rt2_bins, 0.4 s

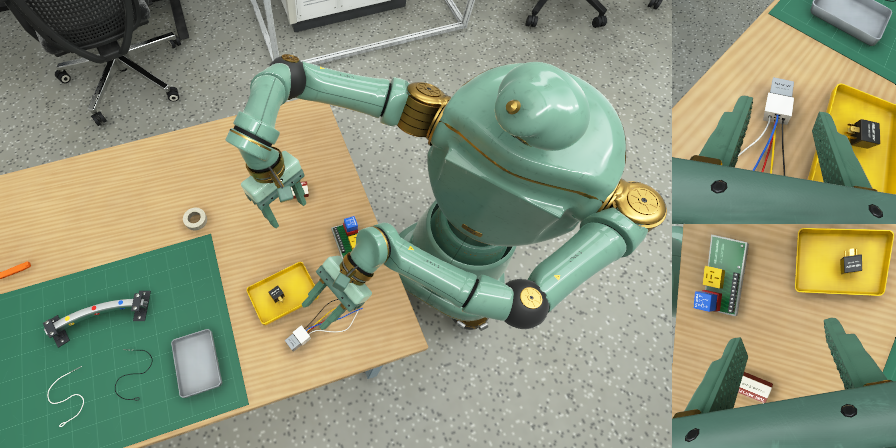R 492 -346 219, 5 26 -96, 97 -23 -1, 65. L 613 -193 101, 75 -22 -62, -30 -96 -1, 51. Camera 784 -22 1035, -36 -25 -90, -56 83 -1

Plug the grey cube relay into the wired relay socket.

1 128 128 128 128 128 128 105 128 128 128 128 128 128 136
